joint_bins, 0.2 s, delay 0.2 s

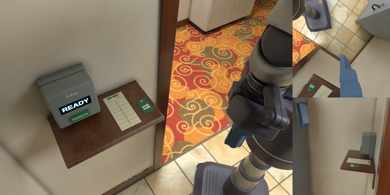R joints -48 7 -2 17 4 31 50, 335 376 1425, 0 0 -100, 0 100 0, 116. Torso joints 442. Camera 464 686 1899, 16 -62 -77, -97 -24 0

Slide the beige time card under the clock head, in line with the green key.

133 127 131 131 126 124 126 167 128
